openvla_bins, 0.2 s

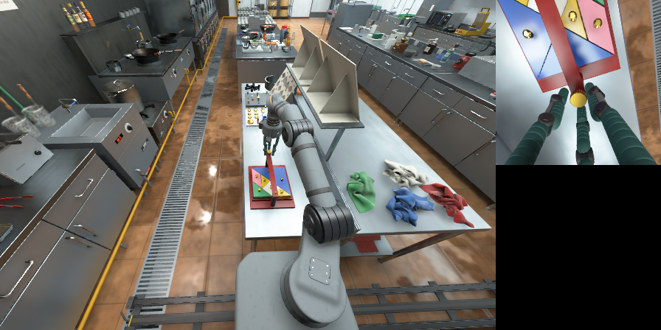R 122 -76 953, 0 66 75, -90 33 -29, 34. Base. Camera 1636, 0 -66 -75

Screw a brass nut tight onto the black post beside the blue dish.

128 128 128 128 69 62 68 128 128 128
